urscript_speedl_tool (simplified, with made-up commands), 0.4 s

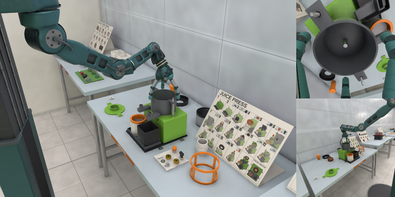R 69 611 1220, -2 100 1, -87 -2 49, 148, tips 0 -84 152, 72 42 152, -73 42 153. Base. Camera 860, -1 46 89, 100 2 0

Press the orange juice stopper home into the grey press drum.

speedl(in_tool([0.000, 0.001, -0.028, 0.00, 0.00, 0.00]), a=5)
rq_move(0)
set_thumb([0.000, 0.000, 0.000])
set_index([0.000, 0.000, 0.000])
set_middle([0.000, 0.000, 0.000])
set_base([0.000, 0.000, 0.000])
